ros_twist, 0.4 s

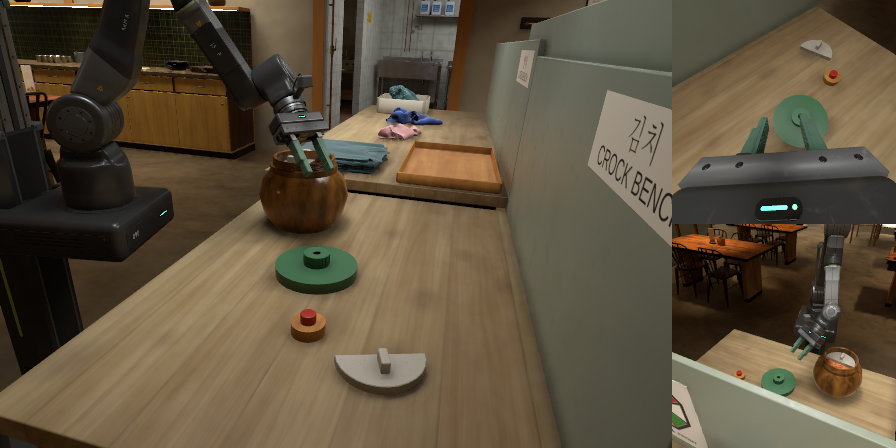R 557 -36 199, 48 -50 -72, -71 -70 2, 44. Camera 661 -886 435, -7 92 -39, 100 9 4

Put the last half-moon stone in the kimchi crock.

twist: {linear: {x: 0.091, y: -0.218, z: -0.053}, angular: {x: -0.04, y: 0.03, z: -0.47}}
gripper: {position: 0.044}
